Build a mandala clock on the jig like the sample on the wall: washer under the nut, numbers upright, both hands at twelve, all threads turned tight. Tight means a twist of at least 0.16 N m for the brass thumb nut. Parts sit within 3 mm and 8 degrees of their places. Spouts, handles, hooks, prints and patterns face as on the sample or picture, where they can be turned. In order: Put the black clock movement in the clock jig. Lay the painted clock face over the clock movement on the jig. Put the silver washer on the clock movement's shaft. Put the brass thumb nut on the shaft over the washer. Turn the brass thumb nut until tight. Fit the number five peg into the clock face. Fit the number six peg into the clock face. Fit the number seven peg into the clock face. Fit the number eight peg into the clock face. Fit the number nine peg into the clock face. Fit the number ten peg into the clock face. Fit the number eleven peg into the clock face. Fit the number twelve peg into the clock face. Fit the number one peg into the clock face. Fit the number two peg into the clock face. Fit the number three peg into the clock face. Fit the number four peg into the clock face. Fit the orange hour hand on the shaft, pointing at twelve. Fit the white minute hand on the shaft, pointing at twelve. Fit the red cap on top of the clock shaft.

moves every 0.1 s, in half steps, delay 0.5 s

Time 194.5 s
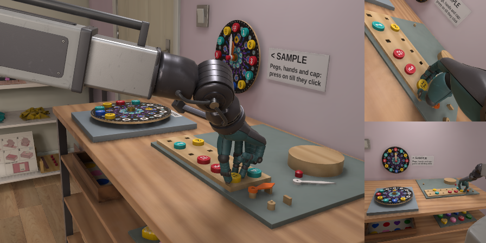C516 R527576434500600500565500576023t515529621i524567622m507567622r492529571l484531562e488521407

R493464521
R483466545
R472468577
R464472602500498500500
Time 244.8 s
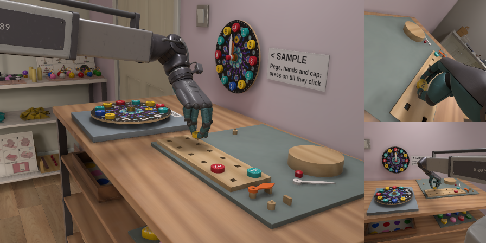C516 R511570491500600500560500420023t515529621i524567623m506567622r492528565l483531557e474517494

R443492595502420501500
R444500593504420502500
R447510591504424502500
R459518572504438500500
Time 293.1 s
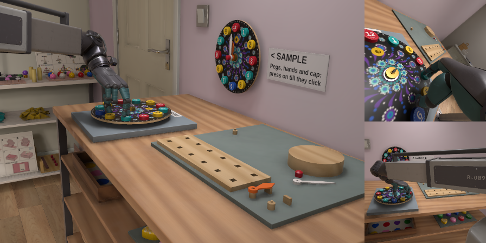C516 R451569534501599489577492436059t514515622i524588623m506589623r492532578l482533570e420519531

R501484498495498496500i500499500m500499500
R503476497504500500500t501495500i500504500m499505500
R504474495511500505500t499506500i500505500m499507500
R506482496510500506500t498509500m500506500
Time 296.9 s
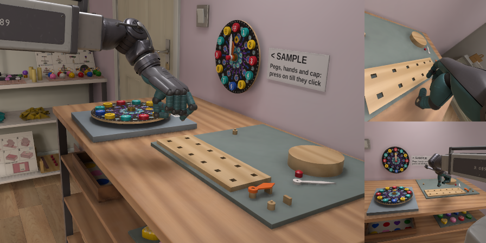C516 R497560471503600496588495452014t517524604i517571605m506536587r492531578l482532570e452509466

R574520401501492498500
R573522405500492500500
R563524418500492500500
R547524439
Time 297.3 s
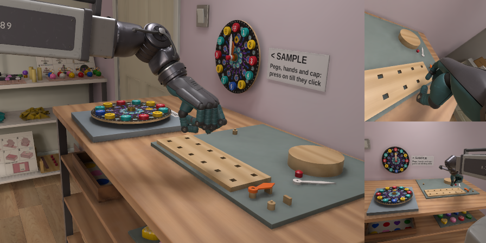C516 R513562450503600497590496458006t517530603i518565604m506536586r492531577l482532569e464511447

R530522465501498498500
R514516486
hold
R502504501
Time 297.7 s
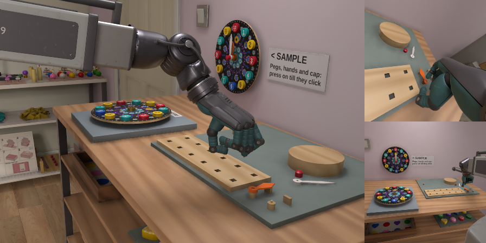C516 R528566429503600498593497463011t518527604i518568605m507537587r492531578l482532570e477514429

hold
hold
hold
hold
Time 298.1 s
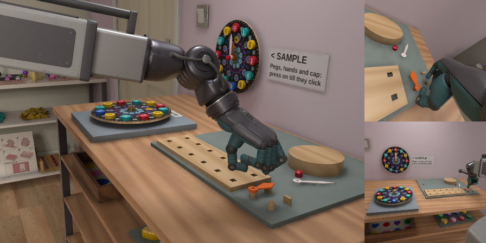C516 R535570420503600499594497466011t518527604i518568605m507537587r492531578l482532570e482517421

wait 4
R499502502
hold
hold
R502500501
hold
hold
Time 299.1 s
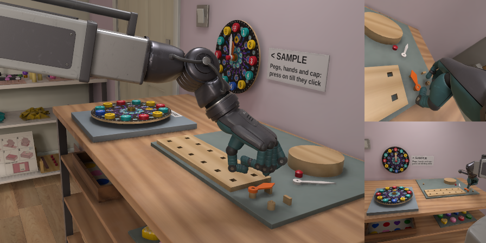C516 R535571420504600499594496465011t518527604i518568605m507537587r492531578l482532570e482518421

R502506501
R500514500
R500524500
R500532500
R500532500
R500528500
R502516501
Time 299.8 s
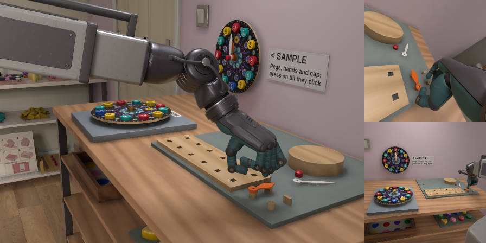C516 R535572420503600499594496465011t518527604i518568605m507537587r492531578l482532570e482518421

R502508501
R502504501
Rt500502500i500498500
Rt500505500i501495499
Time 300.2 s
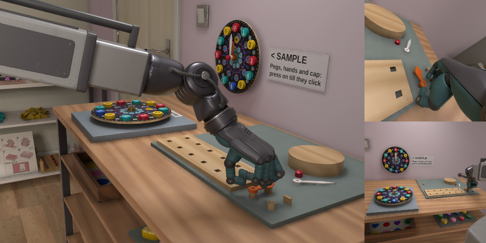C516 R535578420503600499594496465011t518527604i518568605m507537587r492531578l482532570e482523421

Rt500508500i501492499
Rt500509500i501495499
Rt500505500i500496499
Rt500497499i500498499
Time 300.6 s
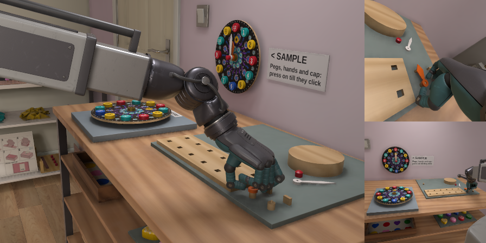C516 R535580420504600499594496465011t518527604i518568605m507537587r492531578l482532570e482525421

Rt501500497i501495497m500499497r500499497l501500498
Rt501503496i502492496m500498496r500499496l502499496
Rt501505497m500498496r500499496
R500500500t500507497i501493497m500498496r500499496l502499496
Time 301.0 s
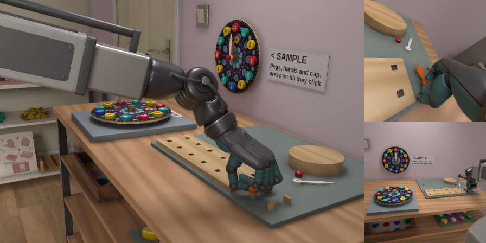C516 R535580420504600499594496465001t517534605i518563605m507536587r492531578l482532570e482525421

Rt499506498i500495499m500498496r500499496l501499496
Rt500504498i500496499m500499496r500499496
Rm500499496r500499496l500500497
Rt500504497i501494498m500499496r500499496
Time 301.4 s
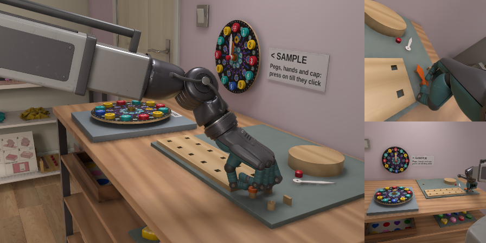C516 R535580420504600499594496465000t518532603i519560603m507535584r492530575l483531567e482525421

R502502501
R502498501t500506496i501493497m500499496r500500496l501501498
R502490501
R501482503t500508495i502491495m500500497r500500496l501500498
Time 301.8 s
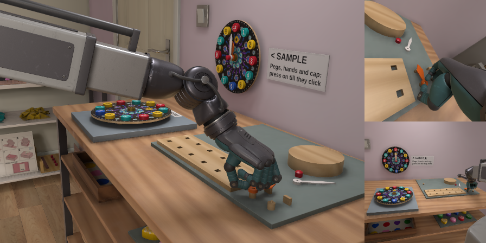C516 R535579420504600499594496465000t518534604i519560604m507533579r492529571l483530563e482525421

R495476513m500500497r500500496l500500498
R487472527
R470468555m500500497
R456466579
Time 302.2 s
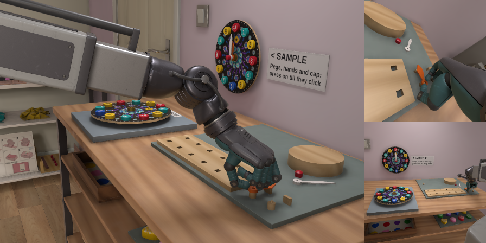C516 R535578420504600499594496465000t518534604i519560604m507532574r492529568l483531559e482524421

R446470597
R444476602499502502500
R443482604
R443484606
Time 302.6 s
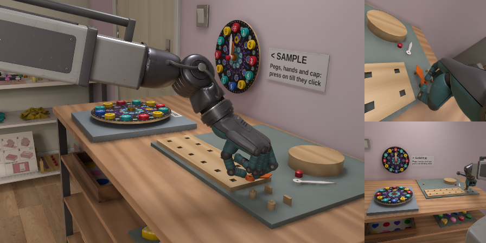C516 R532573424504600499594496465000t518535604i519560605m507532572r492529565l483531557e481521423

R441484605502500501500
R441484605502502501500
R443484606
R442484608
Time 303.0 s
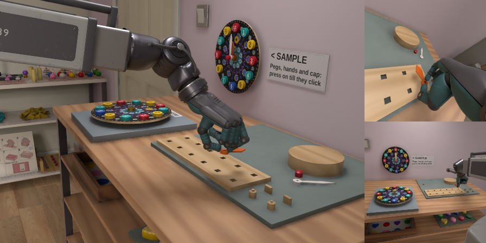C516 R519567447504600498593496465000t518535604i519560605m507532570r492529565l483531557e469514443

R442486608
R443488606
R443490606500502500500
R443492606
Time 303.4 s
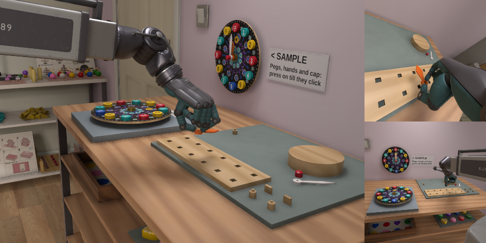C516 R508564467504600498593496464000t518535604i519560605m507532570r492529565l483531557e461512457

R443494606
R443494606501500503500
R443496606
R443498604
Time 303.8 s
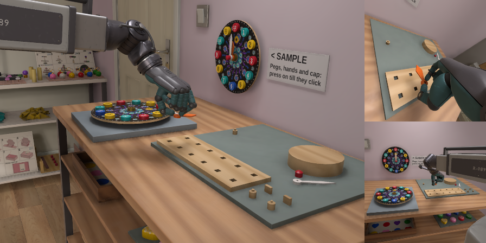C516 R495561489504600498593496463000t518535604i519560605m507532570r492529565l483531557e451510476

R443500604502502501500
R443502604
R443502604
R444504602
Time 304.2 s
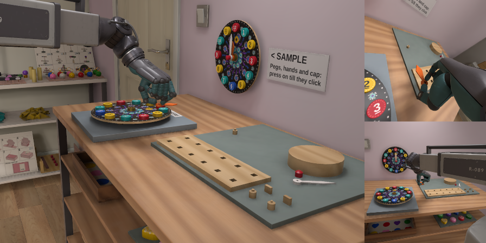C516 R482559512504600498593495462000t518535604i519560605m507532570r492529565l483531557e441509496

R453508587
R464510565
R480510537
R494508515
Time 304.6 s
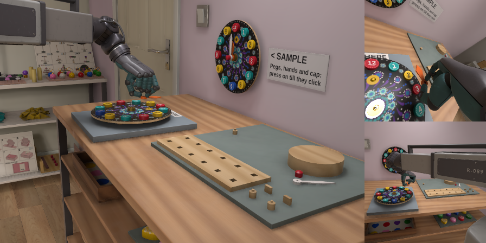C516 R469559535504600498592495461000t518535604i519560605m507532570r492529565l483531557e432509517

R501504503
hold
hold
R503500499
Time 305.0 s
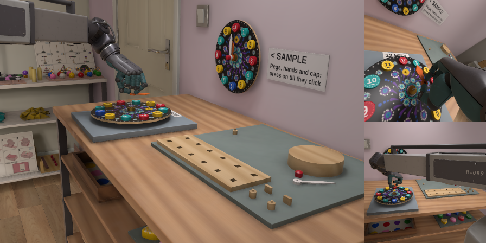C516 R460561551504600498592496461000t518535604i519560605m507532570r492529565l483531557e424510534

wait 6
R503500497
hold
hold
hold
R501502498499500497500
R501508498499500493500
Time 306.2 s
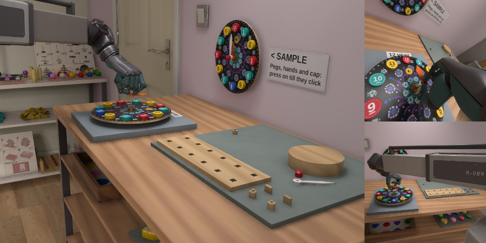C516 R459562552504600499592496461000t518535604i519560605m507532570r492529565l483531557e423511536

R498514499498498490500
R498518499498498488500
R498518499499498491500
R501518498
R503516497501500498500
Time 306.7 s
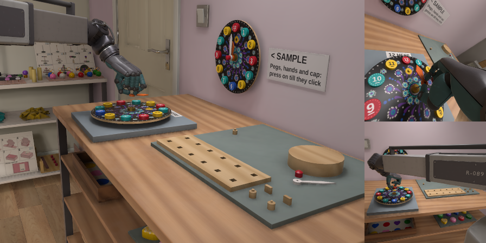C516 R460562552504600499592495461000t518535604i519560605m507532570r492529565l483531557e423511536

R503514497
R503514499
R502516501t500506497i501489494r500500498
R503518499
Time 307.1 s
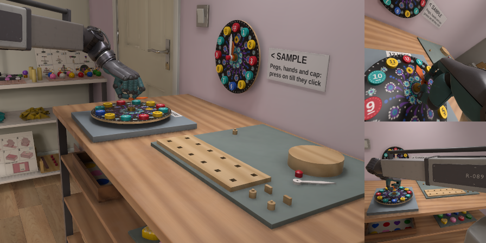C516 R459565552512599498592488463000t518535604i519560605m507532570r492529565l483531557e419516536

R503508499
R503508499
hold
hold
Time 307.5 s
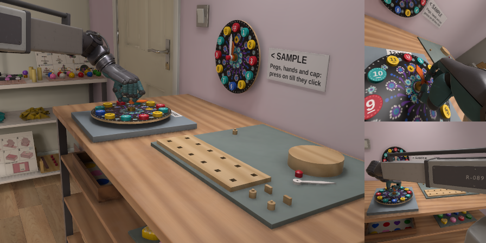C516 R459568552513599498592487463000t518535603i519561605m507532570r492529565l483531557e419519536

hold
hold
hold
Rt500506497i502491495
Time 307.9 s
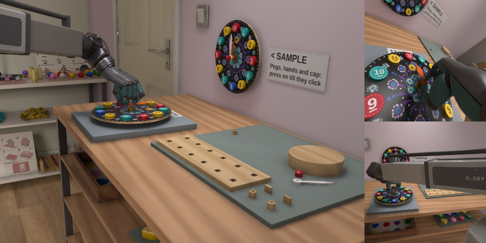C516 R459570552513599498592487463000t518535604i518561605m507532570r492528564l483531557e419521536

Rt500503498i502494496
Rt499502498i501494497m500501501r499501499l501500501
Rm500501503r499501500l501500502
Rt500502499i501495498m500500502
Rt500501499i501498499m500499500r500500499l500500501
Rt500499500i501500500m500499498r500499499l500500499
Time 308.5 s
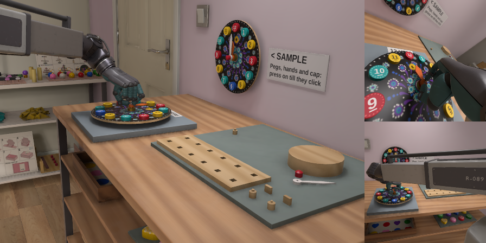C516 R459570552513599498592487463000t518534604i519560605m507532570r492528564l483531557e419521536

Ri500501500
Rt500498500m500500499
Rt500498500i499502500
Rt500496500i499504501
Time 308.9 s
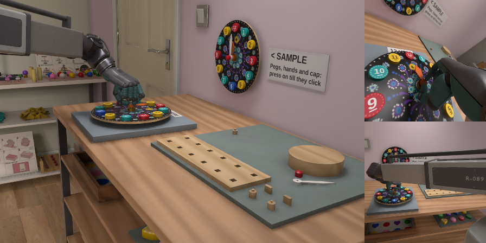C516 R459570552513599498592487463000t518534604i519560605m507532572r492529565l483531558e419521536

Rt500497500i499505501
R503500499499500502500m500501504r500500503l500500503
R505494498501500513500m500502509l500500504
R505486498504500526500m500503513r499502508l500500509
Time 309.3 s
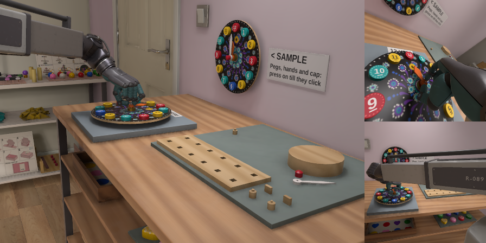C516 R459570552513599498592487463000t518533604i519561605m507532570r492528564l482531556e419521536

R503488499504500521500i500500499m499502511r499501506l500501510
R503494499m499502508
Rm500501503r500501503l500502504
Rt500501500i500499500m500502503r500502505l500501504
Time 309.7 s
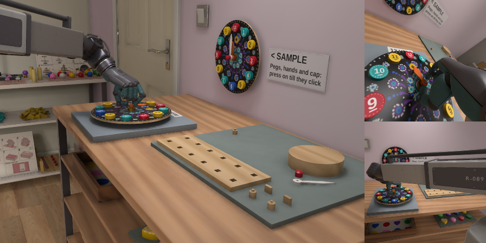C516 R459570552509600498592491463005t518530604i518566606m507533574r492528566l482531559e421520536

Rt499505500i500495500
hold
Rt500504500i501495499
Ri500496499
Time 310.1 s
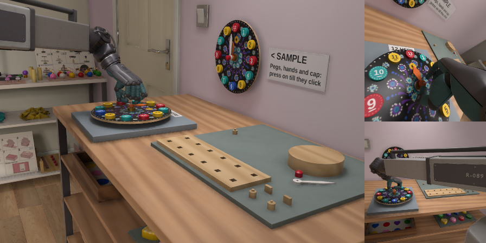C516 R459569552500600500593500463006t518530604i518566605m506535585r491530574l482532567e424516535

Rt500501500i500498499
Rt500502500
Rt500499499i500498499r500500499
Rt501503497i501494497m500499497r500499497l501500498
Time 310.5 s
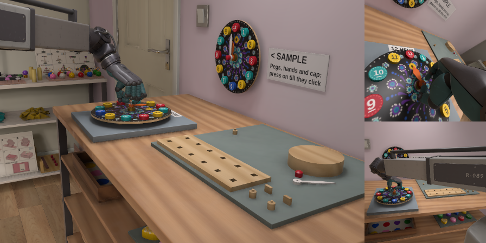C516 R459569552500600500593500463000t517534604i518562605m506536587r491531578l482532570e424516535

R502506501t500501500i500499500m499500500r500500499l501500501
R502512501t500503499i500498499m500500499l501500500
Rt499500502i499503502m500501502r500500501l500500502
R501502498t500500501
Rm500500501
Rt500498501i499503502
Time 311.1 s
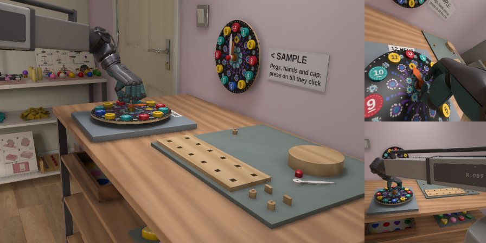C516 R459569552500600500593500463000t518536603i519557603m506536586r491531578l482532570e424516535

hold
Ri500504502
hold
Rt500499501i499504502
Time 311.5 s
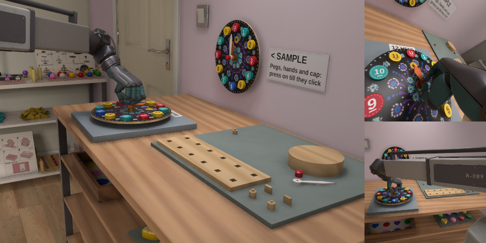C516 R459570552500600500593500463000t518538603i519557603m506537587r492531578l482532570e424517535

hold
hold
hold
R503502499500508500500
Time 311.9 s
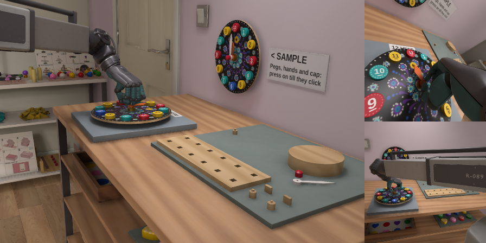C516 R459570552500600500593500463000t518537604i519558603m506536587r492531578l482532571e424517535

R503504499500516500500i499504502
R504504500500520500500
R503504499500520500500
R503504499499514502500i499503503
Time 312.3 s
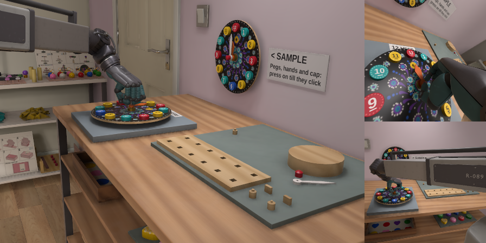C516 R459570552500600500593500463000t518537604i519558603m506536587r492531578l482532571e424517535

Rt500499501i499503503
hold
R503504499
Rt500499501
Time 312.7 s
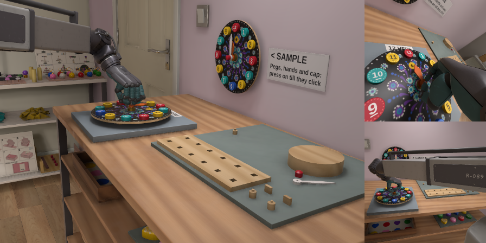C516 R459570552501600500589499454000t517537604i519559603m506536587r492531578l482532571e425517538

hold
hold
R503510499
R503516499
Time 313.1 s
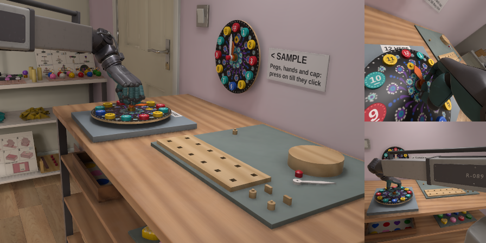C516 R459570552500600500586500449000t517537604i519559604m506536587r492531578l482532571e425517539

R503522499
R503526499
R503530499
R503532499i499502503
Rt500502500i500498501m500499499r500500498l501500499
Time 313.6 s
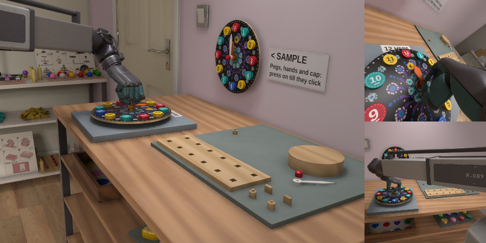C516 R459570552500600500586500449000t517537604i519559604m506536587r492531578l482532571e425517539

R503528499t501506499i501494499m500498496r500499496l501500497
R503518499t501510497i501491497l502499496
R503506499499500502500t502510497i502491497m500498496r500499496l502499496
R502494501t501508498i501493498m500498496r500499496l502500496
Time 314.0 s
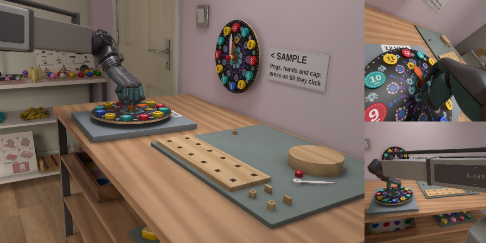C516 R459571552501600500586499449000t517537602i519559602m506536587r492531578l482532571e425518540

R502484501t501506499i501495499m500498496r500499496l502500496
R503484499t501503499i499499500m500499496r500499496l501499496
Rt501497501i499503502m501499496r500499496l501499496
Rm500500498l500500499
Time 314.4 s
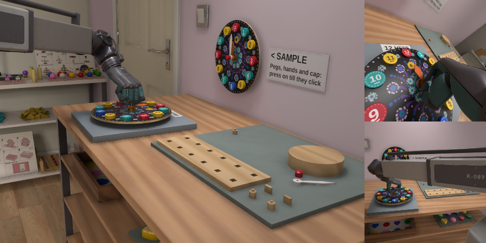C516 R459571552501600500586499449000t517540600i520556600m506535584r492531576l482531568e426519540

Rm500501501r500501500l499501504
R503498499t500498501i500502501m500502505r500501504l499501507
R503492499l499501506
R507486494500502500500m500501503r499501503
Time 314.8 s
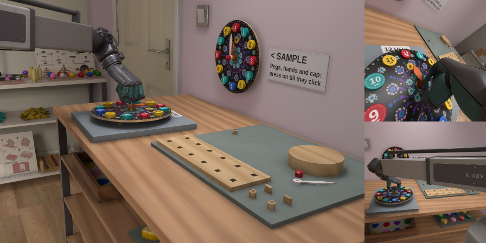C516 R459569552500600500586500449000t517541603i520555602m506533579r492529572l484531563e425517539

R520476478500504500500m499501503r499501503l500501502
R537470459500508500500t499498500i499501500m499501503r499501503l500501502
R557474437500510500500t500495501i499505501m500501503l500501502
R573482418500514500500t500492500i499508501m500501503r500500502l500501502
